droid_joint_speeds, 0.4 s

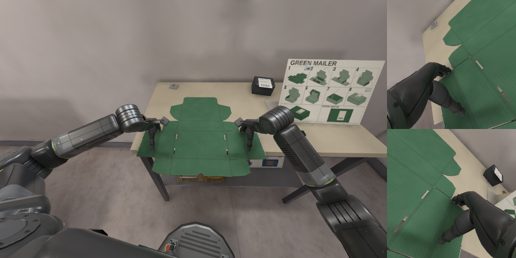R joints 47 25 -40 102 32 -91 32, 523 -123 899, -7 -2 -100, 98 20 -7, 96, tips 15 -12 123, 21 106 124, 4 106 125, -13 107 122, -28 104 102. L joints 44 62 -47 122 42 -84 62, 440 288 898, -7 -2 -100, -98 -20 7, 96, tips 15 12 123, 21 -105 124, 4 -106 125, -13 -107 122, -28 -104 102. Torso joints 294. Base. Head 13 45. Camera 89 19 1385, 66 16 -73, 23 -97 -1

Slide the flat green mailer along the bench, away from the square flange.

[0.06, -0.01, 0.02, 0.06, 0.04, -0.12, 0.03, 0.03, 0.000, 0.020, 0.002, 0.000, -0.019, 0.002, 0.000, 0.005, -0.001, 0.000, -0.021, 0.000, 0.000, -0.015, 0.007, 0.04, 0.06, 0.05, 0.03, 0.10, 0.05, -0.11, 0.00, 0.000, 0.000, 0.000, -0.002, -0.002, -0.001, 0.000, 0.002, 0.003, 0.000, 0.000, 0.000, 0.000, 0.000, 0.000, 0.000, 0.000, 0.000, 0.000, 0.00, 0.00]
